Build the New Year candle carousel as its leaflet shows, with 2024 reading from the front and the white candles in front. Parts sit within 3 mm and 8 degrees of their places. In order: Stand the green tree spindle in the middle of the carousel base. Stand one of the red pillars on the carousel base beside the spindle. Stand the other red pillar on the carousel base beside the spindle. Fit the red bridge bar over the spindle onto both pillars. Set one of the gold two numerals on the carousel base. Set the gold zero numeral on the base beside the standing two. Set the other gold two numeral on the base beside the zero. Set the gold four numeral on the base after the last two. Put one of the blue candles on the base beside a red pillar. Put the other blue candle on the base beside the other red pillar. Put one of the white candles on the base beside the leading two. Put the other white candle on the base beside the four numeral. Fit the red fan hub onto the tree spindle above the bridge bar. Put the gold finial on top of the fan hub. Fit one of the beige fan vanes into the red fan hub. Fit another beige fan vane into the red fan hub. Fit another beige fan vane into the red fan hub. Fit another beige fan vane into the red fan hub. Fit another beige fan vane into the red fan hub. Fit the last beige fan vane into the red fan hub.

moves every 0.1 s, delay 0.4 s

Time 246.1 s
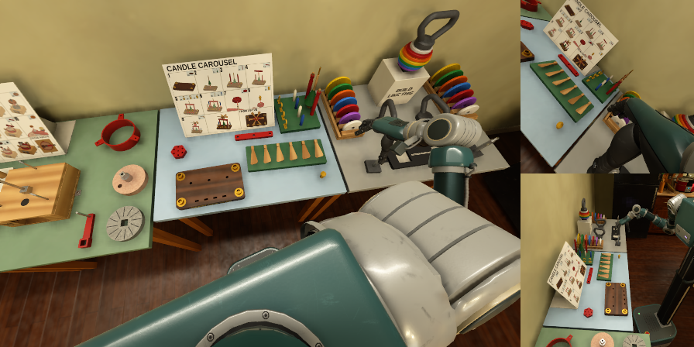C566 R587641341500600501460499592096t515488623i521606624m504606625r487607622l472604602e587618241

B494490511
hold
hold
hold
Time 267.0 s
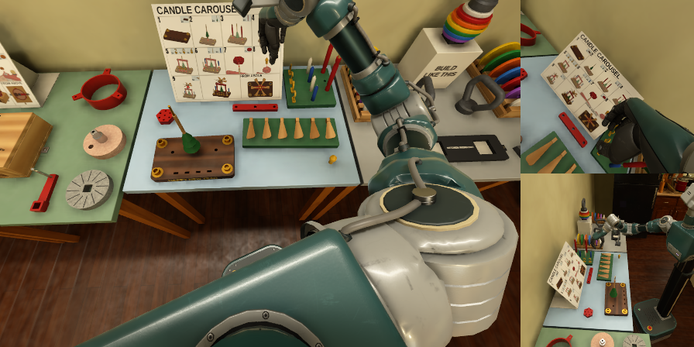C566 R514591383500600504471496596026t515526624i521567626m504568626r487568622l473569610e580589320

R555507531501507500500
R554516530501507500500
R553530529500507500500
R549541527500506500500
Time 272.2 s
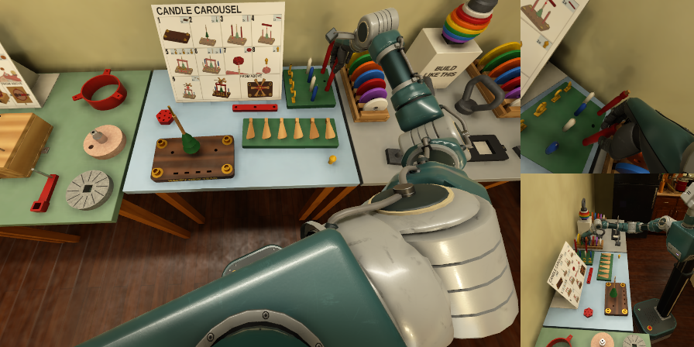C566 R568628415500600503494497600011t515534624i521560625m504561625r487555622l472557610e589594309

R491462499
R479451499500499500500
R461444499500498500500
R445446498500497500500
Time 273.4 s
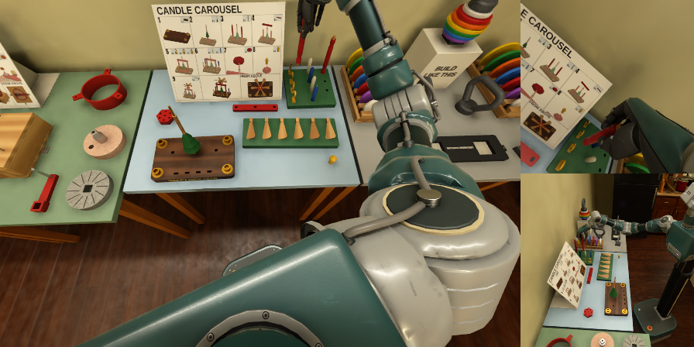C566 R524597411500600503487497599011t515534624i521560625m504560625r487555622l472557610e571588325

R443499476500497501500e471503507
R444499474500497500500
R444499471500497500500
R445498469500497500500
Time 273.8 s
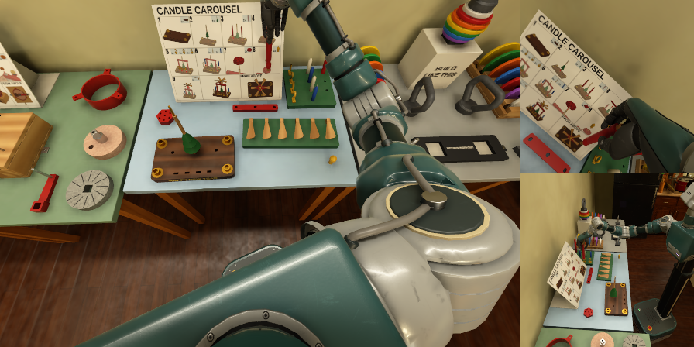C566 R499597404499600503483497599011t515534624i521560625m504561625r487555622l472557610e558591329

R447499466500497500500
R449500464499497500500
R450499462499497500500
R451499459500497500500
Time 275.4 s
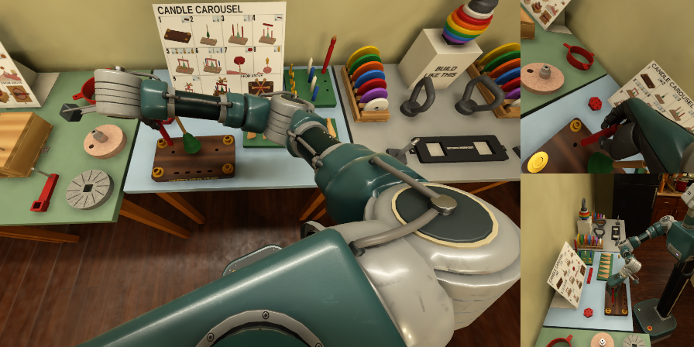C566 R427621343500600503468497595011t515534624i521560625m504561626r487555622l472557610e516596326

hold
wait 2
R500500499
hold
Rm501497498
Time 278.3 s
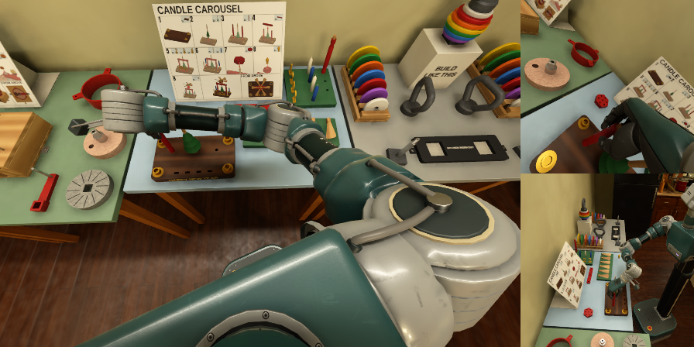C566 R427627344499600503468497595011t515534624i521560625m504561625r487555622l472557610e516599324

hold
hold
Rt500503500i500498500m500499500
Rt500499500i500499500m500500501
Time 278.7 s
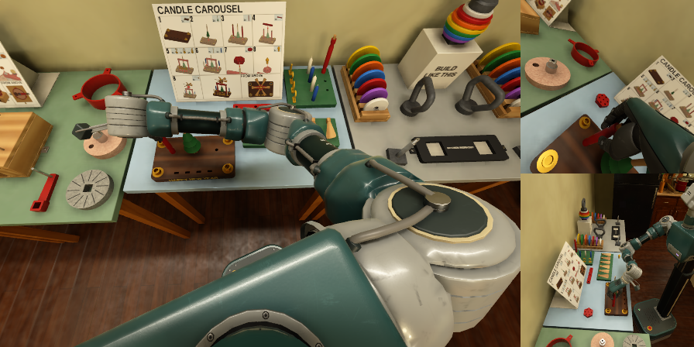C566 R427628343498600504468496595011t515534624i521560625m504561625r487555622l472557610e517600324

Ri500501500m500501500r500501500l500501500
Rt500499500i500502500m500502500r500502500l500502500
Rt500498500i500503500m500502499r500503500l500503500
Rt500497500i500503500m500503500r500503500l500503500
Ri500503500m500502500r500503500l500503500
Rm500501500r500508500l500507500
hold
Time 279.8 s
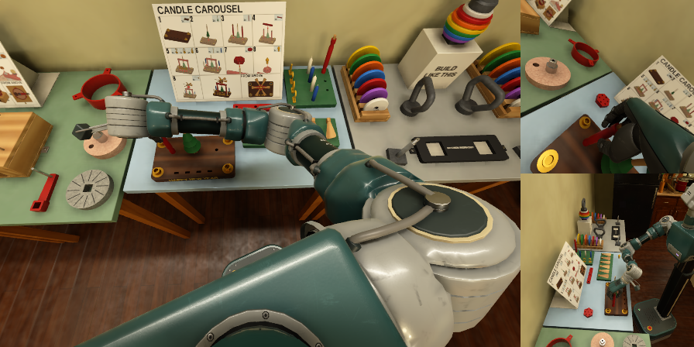C566 R427628343498600503468496595020t515530624i521565626m504564625r487564622l472566610e517600323

R500480499t500497500i500502499m500503500r500503500l500503500
R500464499
R501453500i500502500e493475513
R509446506501501499500e501457523
R520445513501503499500e515443530
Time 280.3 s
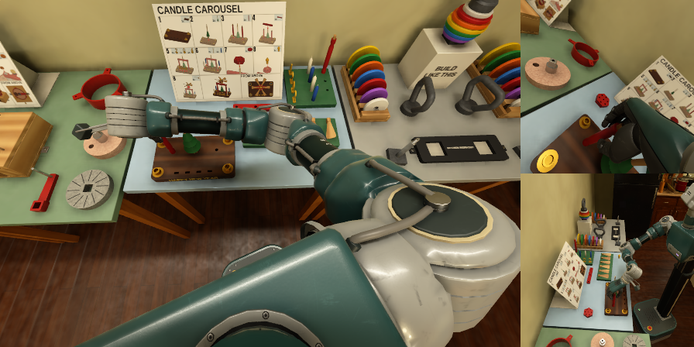C566 R427626344498600504468496595021t515529624i521565626m504565625r487566622l472567610e516598324

R535449524500505499500e529446528
R546455531499507500500e536464519
R552470535499508500500e543484511
R553485536500509500500e545493506
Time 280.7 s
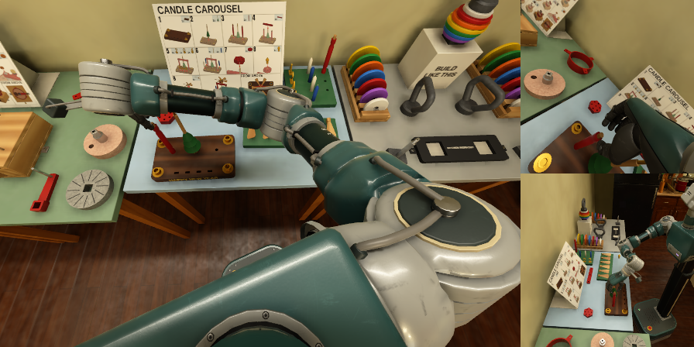C566 R430607345499600504470496595026t515526624i521567625m504567625r487568622l472570610e517583333

R553496536500509499500
R552499536500509499500
R552500535500508499500
R552500536501508500500
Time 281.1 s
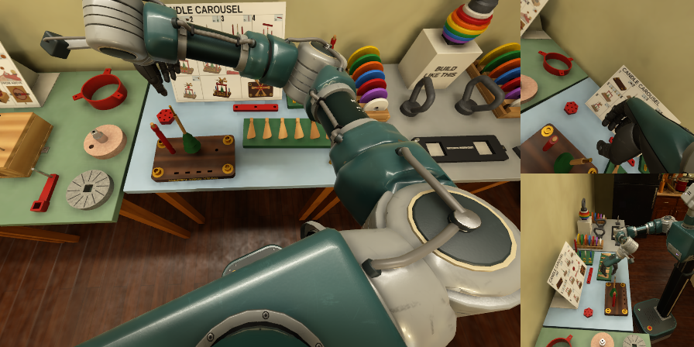C566 R451591360499600504481496598026t515526624i521567625m504567625r487568622l472570610e534573338

R553500536501509500500e540495494
R552500536500509500500
R552499536500509500500
R552500536500508500500
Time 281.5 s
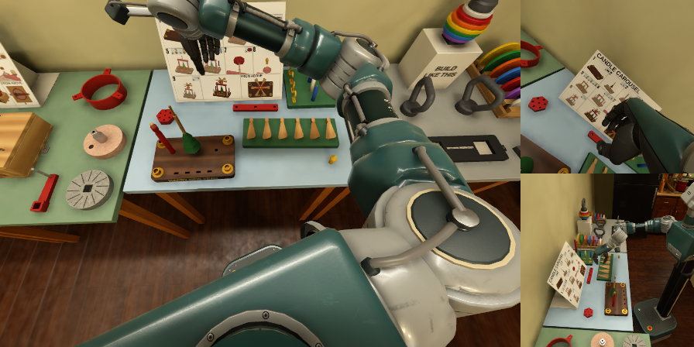C566 R470590374500600504492496600026t515526624i521567625m504567625r487568622l472570610e552573337

R552499536501508499500
R553499536501509499500e525493491
R552499536500509500500e520495492
R552499536500509500500e515499493
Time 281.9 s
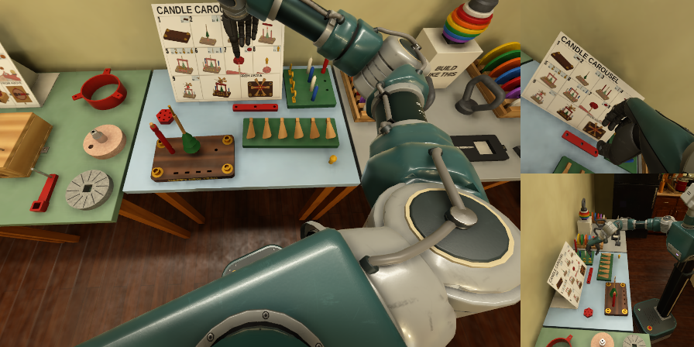C566 R495590391500600503506497600026t515526624i521567625m504567625r487568622l472570610e566571334

R552500536500509500500e511498495
R552499536501509500500
R553498536501509500500
R552500536501508499500
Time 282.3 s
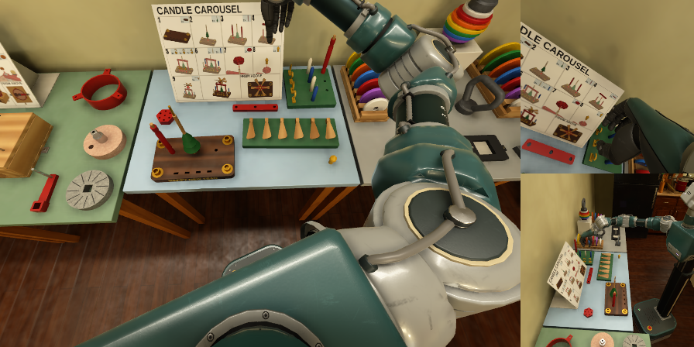C566 R515590404500600503516497599026t515526624i521567625m504567625r487568622l472570610e574570331

R552506536501508499500
R551515536501509500500
R550530535501509500500
R546541532501508500500
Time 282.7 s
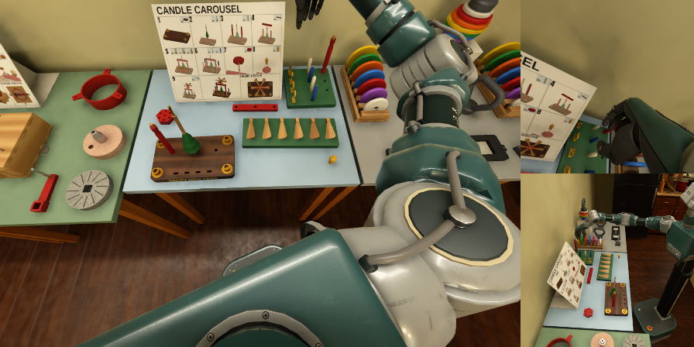C566 R540590422501600503530497595026t515526624i521567625m504567625r487568622l472570610e576567330

R535539524501506499500
R522527515501504499500
R509512506
R501503500
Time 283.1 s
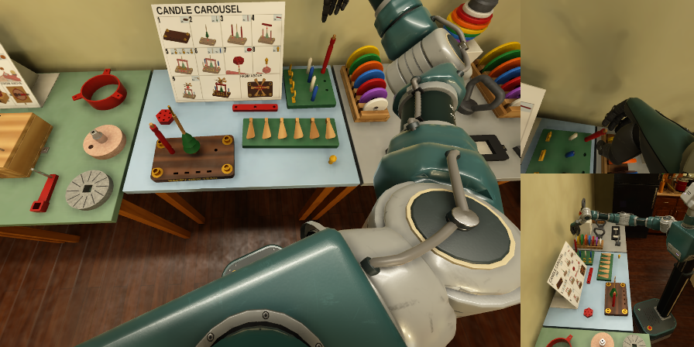C566 R559599435501600503540497592026t515526624i521567625m504567625r487568622l472570610e571568332

hold
hold
hold
R499499498
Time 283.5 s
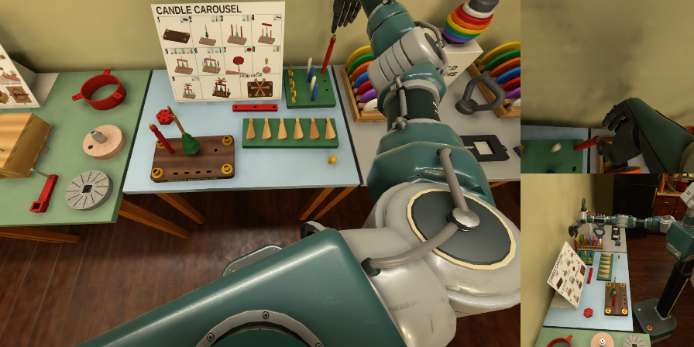C566 R567609441501600503544497590026t515526624i521567625m504567625r487568622l472570610e566568334

hold
hold
hold
hold
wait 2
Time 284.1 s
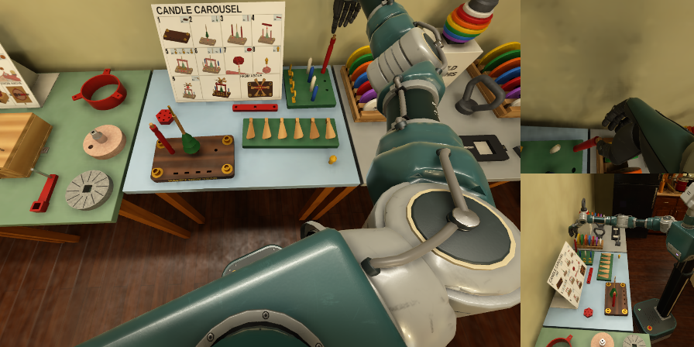C566 R567609441502600503544496590026t515526624i521567625m504567625r487568622l472570610e566568334

R499498496
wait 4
R499499498
hold
hold
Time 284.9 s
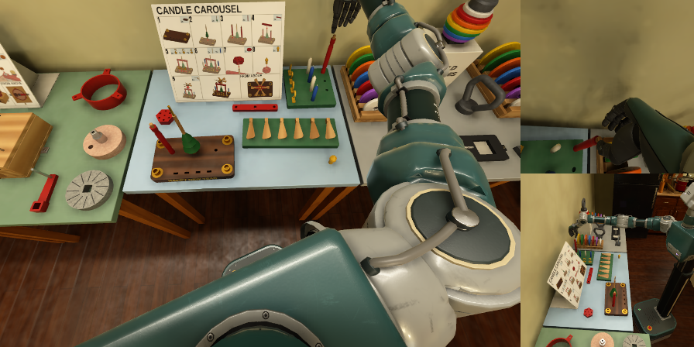C566 R567609441502600503544496590026t515526624i521567625m504567625r487568622l472570610e567568334

hold
R501500495
R502502494500501500500
R502508494
R499516497
R499524498
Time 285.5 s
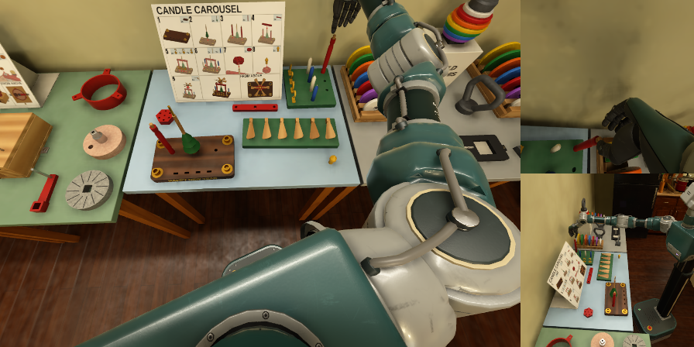C566 R568609440502600503544496590026t515526624i521567625m504567625r487568622l472570610e567569333

R499528498
R499529497
R499527497t500502500i500497500m500498500r500496500l500497500e493507501
R499520497t500504500i500495500m500495500r500495500l500495500
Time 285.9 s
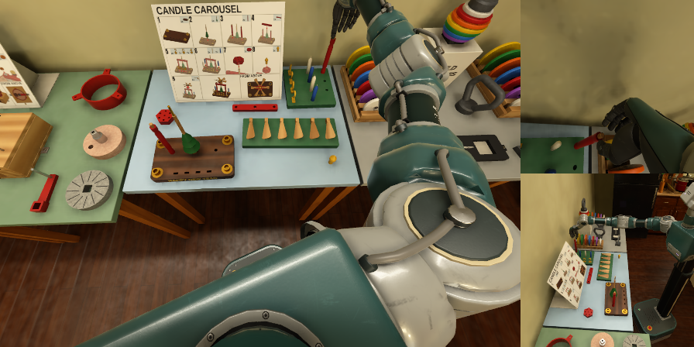C566 R568615440502600503545497589026t515526624i521567625m504567625r487568622l472570610e567571333

R500512498
R499506497t501502500i500499500m499500500
Rt501506499i500497499m500499500
Rt500499500i500499500m500500501
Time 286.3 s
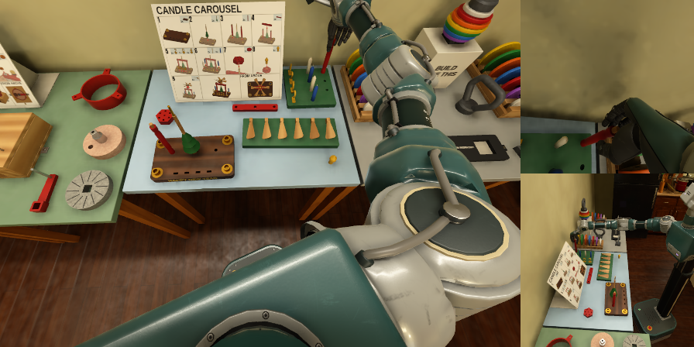C566 R568627440502600503545497589020t515529624i521564625m504564625r487564622l472566610e566575332

R500498498t500502500i500497500m500498500
Rt500499501i500499501m500498500r500497500l500496500
Rt500503501i500496500m500494500r500494500l500494500
Rt500504500m500495500
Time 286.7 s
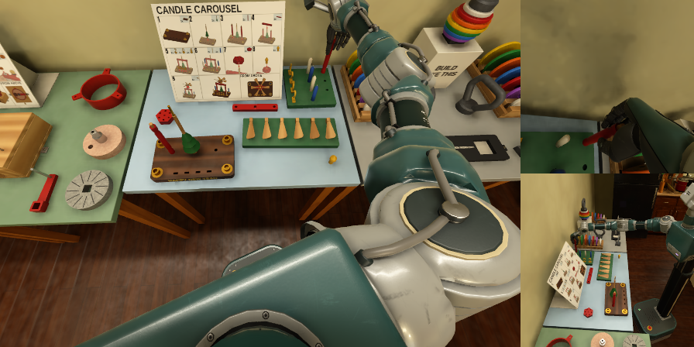C566 R568628440502600503545496589015t515532624i521561625m504563625r487563622l472565610e565575332

Rt500501499i500498499m500499499r500495500l501496499
Rt500506498i500497499r500496500l501496499
Rt500508498m500499499
Rt500505499i500498500
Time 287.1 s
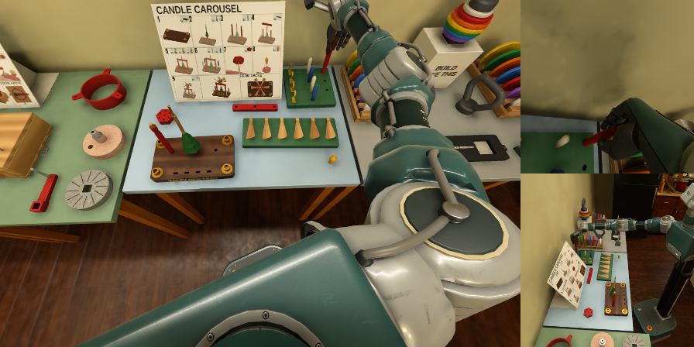C566 R568628440502600503545496589012t515532625i521558626m504560626r487558622l472560610e565575333

Ri500498499
Rt500503499
hold
hold
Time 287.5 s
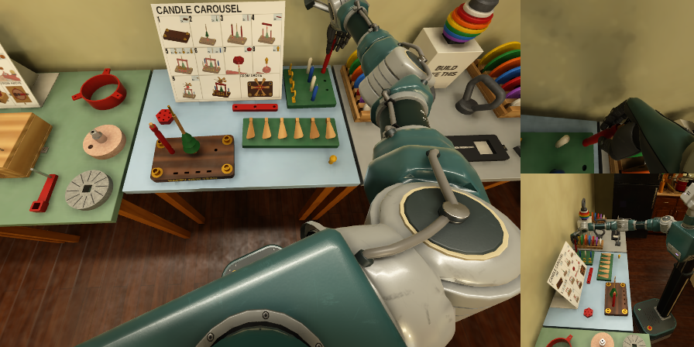C566 R568628440502600503545497589011t515534624i521558626m504561626r487555622l473556609e565575332

hold
R499490497
R498479496
R494462492500498500500
R486452486500496500500
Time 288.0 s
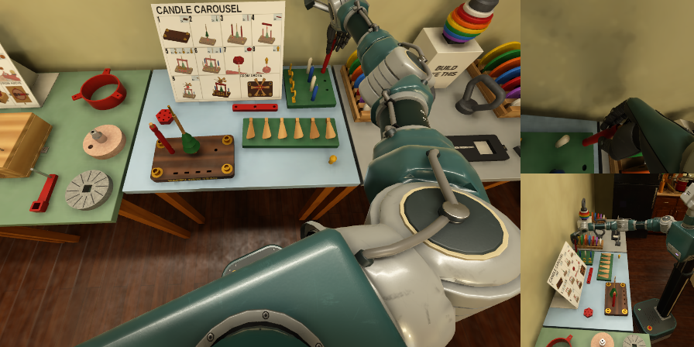C566 R568628440502600503545496589011t515533624i521558625m504561626r487555622l473556609e565575332

R474448475500493500500
R462455464500489500500t501505499i499497500m501497499r500499500
R455470457500487500500t501506499e527496486
R452485454499486501500i500496499m500496498
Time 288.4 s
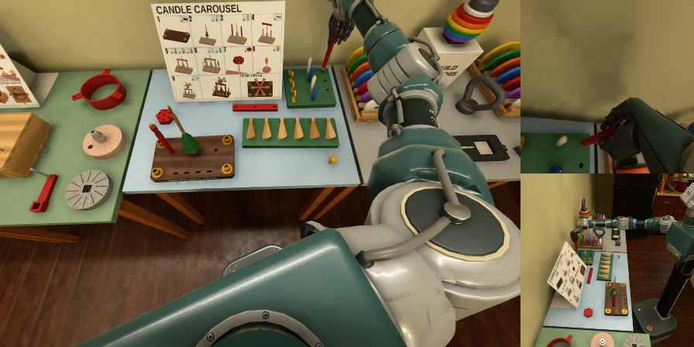C566 R565615437502600503542496590011t515533624i521558625m504561626r487554622l473556609e571572331

R451496453499486501500t500507498l500499500
R450499454499486500500
R450500454499486500500
R450500454499485501500
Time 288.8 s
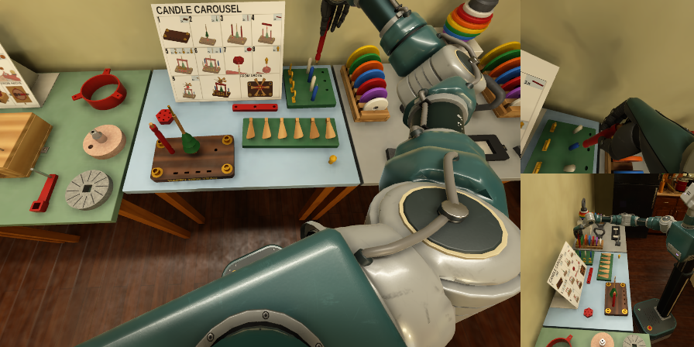C566 R546602420501600504524496597010t515534624i521557625m504560625r487554622l473556609e583571325

R451500454499485501500e502501498
R451500454499486500500
R451500454499486500500
R450500454499486500500
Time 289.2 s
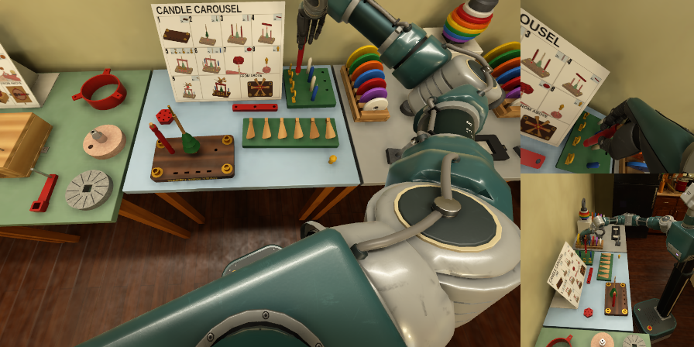C566 R528602404501600504507496600010t515534624i521557625m503560625r487554622l473555609e586573322

R451499454499486501500
R451499455499486501500
R452500455499486500500t500505498m501497499
R452501455500486500500i499498499e475507511
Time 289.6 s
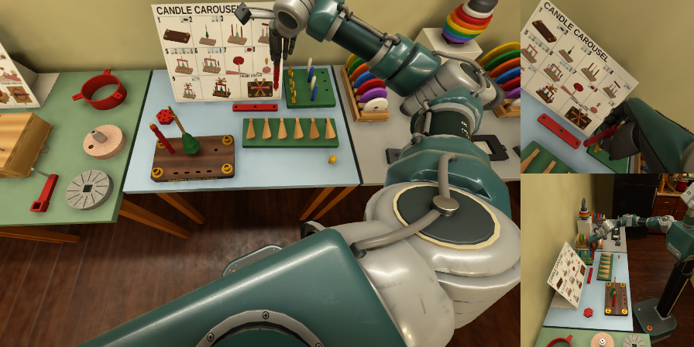C566 R506602383500600504485496599010t515534624i521557625m503560625r487554622l473555609e584575324

R452506454500486500500t500504499
R452514455500486500500
R453530456499486500500m500498499
R456541459499487500500
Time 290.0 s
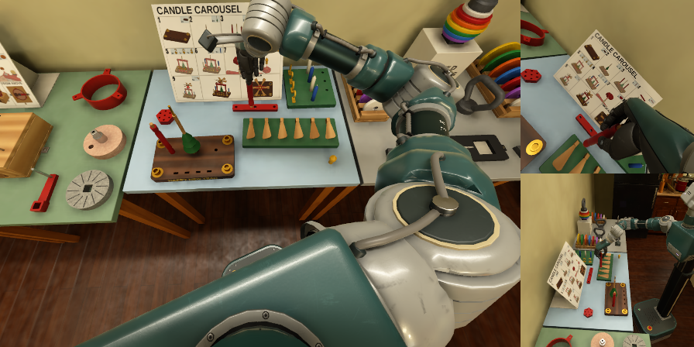C566 R486603365499600503465497594010t515533624i521557625m504560625r487554622l473555609e575579328

R467538468500490500500
R479526479500494501500
R490513489
hold
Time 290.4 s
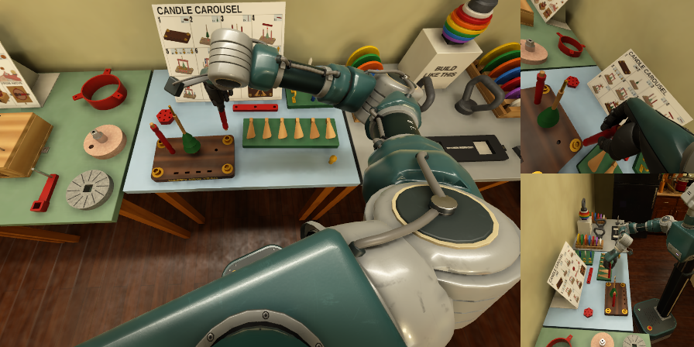C566 R469614350500600502450498586011t515533624i521557625m504560625r487554622l473555609e562587330

R499500499
hold
hold
hold
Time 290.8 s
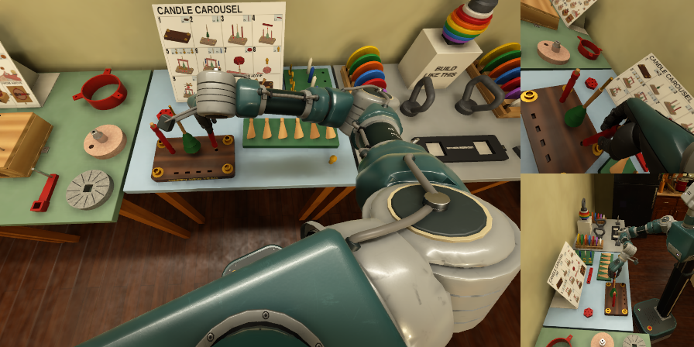C566 R463621345499600502445497584011t515533624i521557625m504560625r487554622l473555609e559592329

hold
hold
R500500500
hold
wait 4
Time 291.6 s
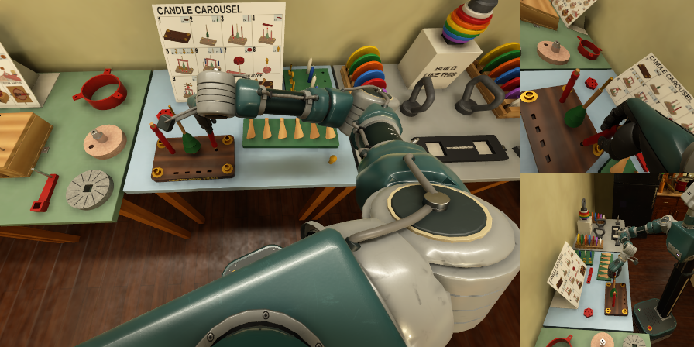C566 R464621345499600502445497584011t515533624i521557625m504560625r487554622l473555609e559592328

hold
R499504498e501498501
R498507497
R499507498
R499506498
R499506498
R499506498
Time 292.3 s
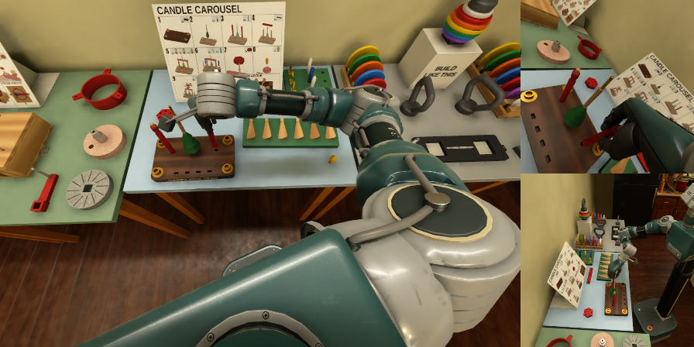C566 R463623345499600502445497584011t515533624i521557625m504560625r487554622l473555609e559591329

hold
hold
hold
hold
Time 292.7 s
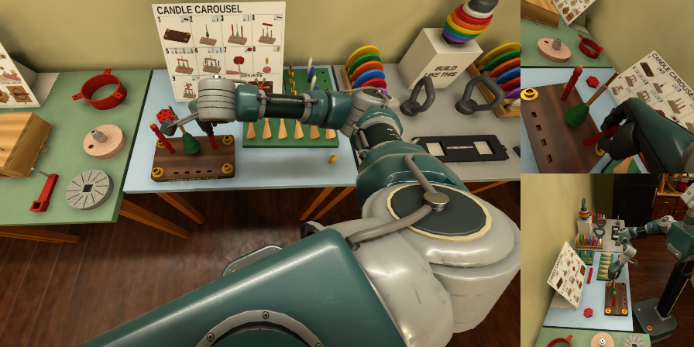C566 R463625345499600502445497584011t515533624i521557625m504560625r487554622l473555609e559593328

hold
R499502499
R499504499501500499500
R498505498
R498505498500500499500
hold
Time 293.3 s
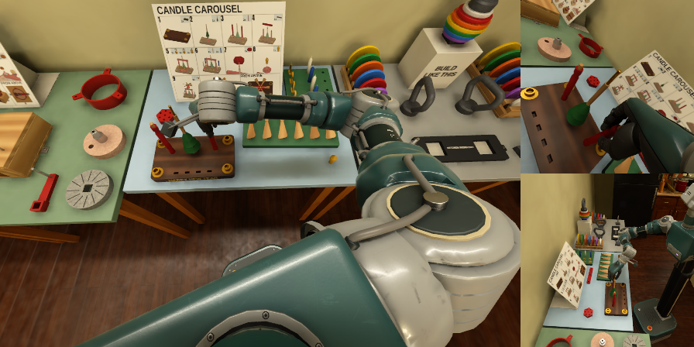C566 R463626345499600502445497584011t515533624i521557625m504560625r487554622l473555609e559593328

hold
hold
Rt500504499i500499500m500498500
Rt500501500m500499500
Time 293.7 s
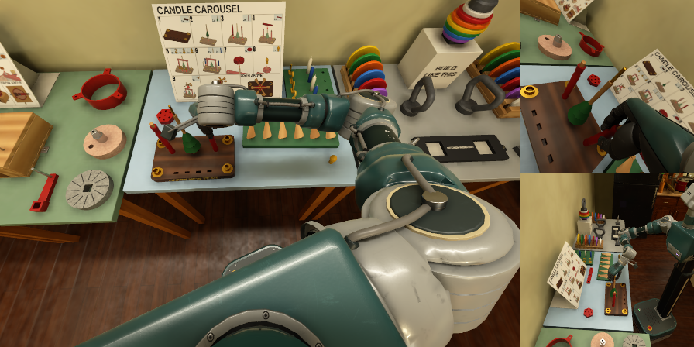C566 R463628345500600502445498584011t515533624i521557625m504560625r487554622l473555609e558594328

Rt500499500i500501500m500501500r500501500
Rt500499500r500502500l500502500
Rt500498500i500502500m500502500r500503500l500503500
Rt500497500i500503500m500503500r500503500l500503500
Ri500504500m500503500r500504500l500504500
Ri500504500r500508500l500508500
Ri500503500r500508500l500508500
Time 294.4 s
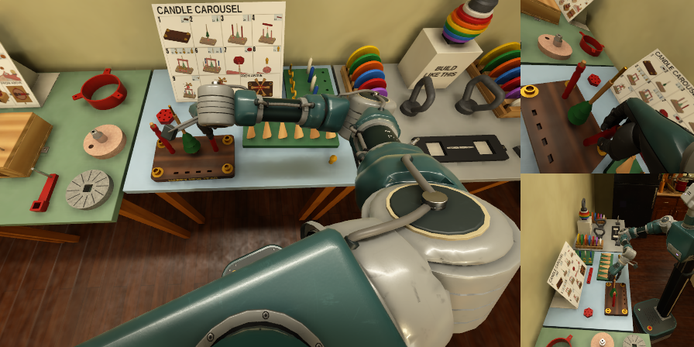C566 R463628345500600502445498584013t515532624i521559625m504561625r487555622l473556609e558594328

Ri500502500
hold
hold
hold
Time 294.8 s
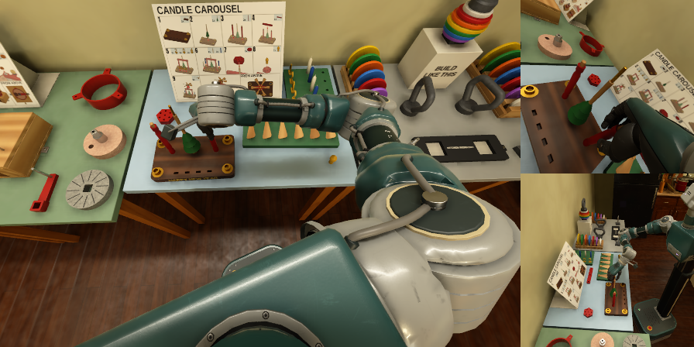C566 R463628345500600502445498584020t515529624i521563625m504565625r487563622l473565609e558594328

R499492499l500501500
R499482499t500497500i500503500m500503500r500502500l500503500
R499468498t500492500i500508500m500508500r500508500l500508500
R501460499t500491500i500509500m500509500r500508500l500509500
R504462506501501499500t500494500m500506500
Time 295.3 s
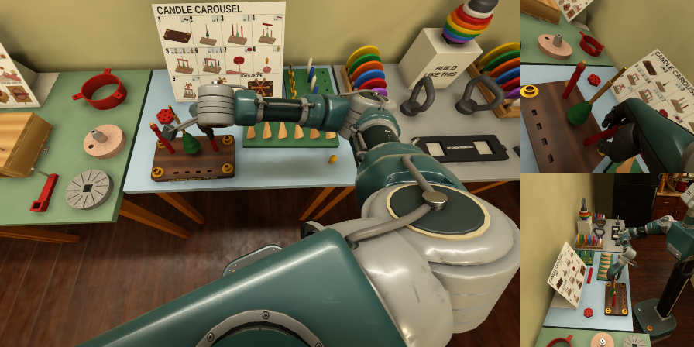C566 R463627345500600502445498584021t515529624i521564625m504565625r487565622l473567609e558593328

R510473514500504499500
R518486528500508500500e515488501
R526496539500512501500e522489498
R531504547501514500500
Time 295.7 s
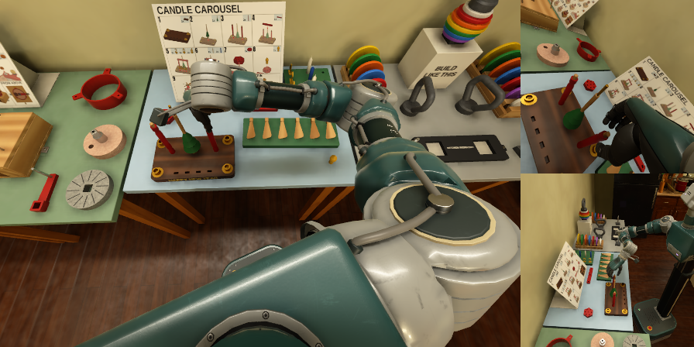C566 R463613346500600503446497584038t515521624i521573625m504573625r487573622l473576609e556588331

R533512549501514500500
R533526550500514500500
R533540549500514501500
R532548549501515501500
